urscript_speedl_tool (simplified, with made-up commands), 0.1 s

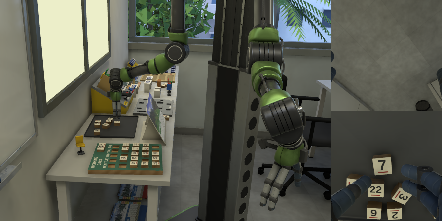R -249 651 1767, 0 100 0, 21 0 -98, 38, tips 0 -28 145, 12 27 146, -12 27 146. L 319 486 776, 0 100 0, 74 0 67, 126, tips 0 75 145, 12 -74 147, -12 -74 147. Base. Camera 720, 1 33 94, 100 -3 0

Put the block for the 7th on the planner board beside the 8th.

right: speedl(in_tool([0.007, -0.001, -0.005, 0.00, 0.00, 0.00]), a=5)
right: rq_move(179)
right: set_thumb([0.000, 0.000, 0.000])
right: set_index([0.000, 0.000, 0.000])
right: set_middle([0.000, 0.000, 0.000])
left: speedl(in_tool([0.000, 0.000, 0.000, 0.00, 0.00, 0.00]), a=5)
left: rq_move(0)
left: set_thumb([0.000, 0.000, 0.000])
left: set_index([0.000, 0.000, 0.000])
left: set_middle([0.000, 0.000, 0.000])
set_base([0.000, 0.000, 0.00])
